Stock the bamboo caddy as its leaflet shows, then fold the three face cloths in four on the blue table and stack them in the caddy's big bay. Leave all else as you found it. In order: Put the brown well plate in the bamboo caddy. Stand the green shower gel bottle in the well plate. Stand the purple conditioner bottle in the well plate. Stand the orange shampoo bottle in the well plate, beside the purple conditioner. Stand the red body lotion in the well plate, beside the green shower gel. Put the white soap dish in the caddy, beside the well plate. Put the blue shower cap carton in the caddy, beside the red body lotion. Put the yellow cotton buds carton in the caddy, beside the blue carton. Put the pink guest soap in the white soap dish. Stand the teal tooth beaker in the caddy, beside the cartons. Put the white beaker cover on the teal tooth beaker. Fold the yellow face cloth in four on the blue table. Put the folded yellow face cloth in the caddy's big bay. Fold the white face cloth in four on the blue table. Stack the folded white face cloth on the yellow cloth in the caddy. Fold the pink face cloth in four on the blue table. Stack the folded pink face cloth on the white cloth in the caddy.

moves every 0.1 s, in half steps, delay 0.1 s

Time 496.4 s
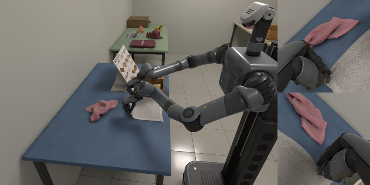C531 R487681545497600500400497504000t515538624i524553625m506551625r486543556e599630572 L483681491496600501598504480000t516462624i524451624m506451624r486458556e558633409

R548458494501500518500 L543460491503498518500
R554466495501502520500 L549466492505500519500m500512493
R558476497500502522500 L554476493503500522500
R564484496500500522500 L560484492503500522500e519518465
R566490495502500522500 L562490492503500522500e521518466
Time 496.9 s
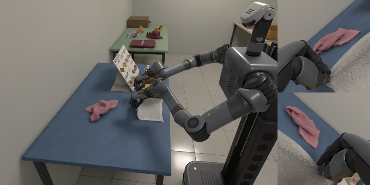C531 R499672543479598501402479504000t515539624i524553625m506551625r486543556e615630579 L494672490479598505596522481000t516462624i524451624m506451624r486458556e562637398

R566496495502500522500 L562498492503500522500e524522472
R564504496501502520500 L560510492503500520500m500512493e526524475
R560518496501502518500 L558520493503500518500e527524479
R558528497501500516500 L553530491503498516500e528524483
R555534499501500516500 L548536494502498514500e528522487
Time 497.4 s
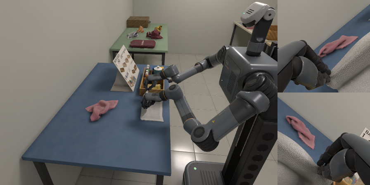C531 R517672541459591501409459504000t515539623i524553625m506551625r486543556e642636578 L512673488459591509589542482000t516462624i524451624m506451624r486458556e570645390

R551536500501502516500 L544536495502500514500e527520490
R542538499502502512500 L538536496502500512500e521518491
R535538501502502510500 L530536495501500508500
R523532502501500508500 L520530497501500506500
R516528501501500506500 L514524498501500504500
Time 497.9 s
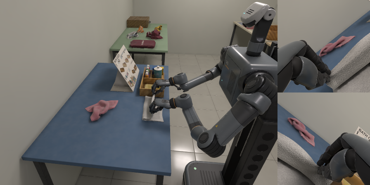C531 R528680540449586502414449503000t515539623i524553625m506551625r486543556e657645568 L521681487450586510584551484000t516462624i524451624m506451624r486458556e575649388

R510516500 L508514499
Lt505477489
R500502500
Lt503489496i500506497m500500499
Li500504497r500500502
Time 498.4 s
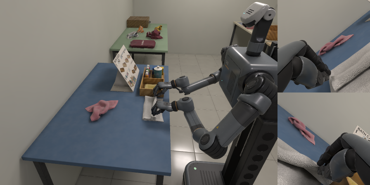C531 R531684540447585502415447503000t515539623i524553625m506551625r486543556e662648563 L523684486448585511583553484000t516457622i524452624m506455622r486458556e576650388

Lt503485494i499507496m500503498
Lt504477489i499513493m500508495
L500500502499504496500t502487493i500506497m500501498r500501502
L501500506497506492500t501507499i501490501m500485502r500501505
L501502506496508488500t500520501i502482501m500479503r500502507
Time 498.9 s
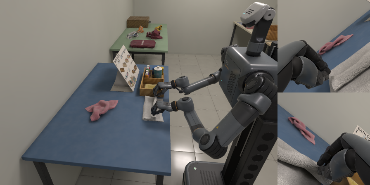C531 R531684540447585502415447503000t515539623i524553625m506551625r486543556e662648563 L523684487449585511584552483000t516455622i524448624m506453622r487458559e576650387

L501502508495508485500t499524502m500476503r500501507
L503502508495510483500i501487500m500486501
L503500508495512481500t500509501
L501500506495510483500
L501502508495508485500t501501501i500499500
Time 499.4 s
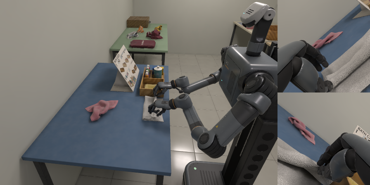C531 R531684540447585502415447503000t515539623i524553625m506551625r486543556e662648563 L524685489463592511588539474034t516478623i526428625m506428625r487460567e574648387

L503502508496508486500e486486502
L503500506496506490500t500499500m500501500
L500500502499504494500t500498500i500501500
Lt500499500
hold
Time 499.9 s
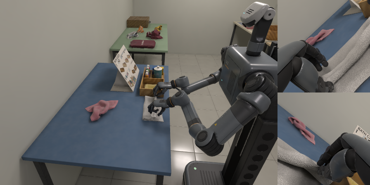C531 R531684540447585502415447503000t515539623i524553625m506551625r486543556e662648563 L525685490474596510590528467035t517479624i526427625m506428625r487460567e572645387

hold
L502506500
L504514499
L504518499
L502518500
